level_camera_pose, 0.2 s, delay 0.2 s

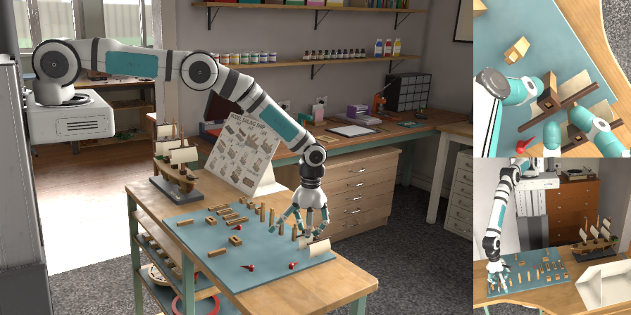R 229 627 1193, 0 100 0, 52 0 -85, 36, tips 0 -26 147, 113 -37 129, 15 21 147, -15 21 146, -111 -36 131. Base. Camera 703, 0 31 95, 100 -2 0
R557657548500600500552500415036t500500500i500500500m500500500r500500500l500500500 B500500500

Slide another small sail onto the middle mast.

R557658548500600500552500415036l498499498
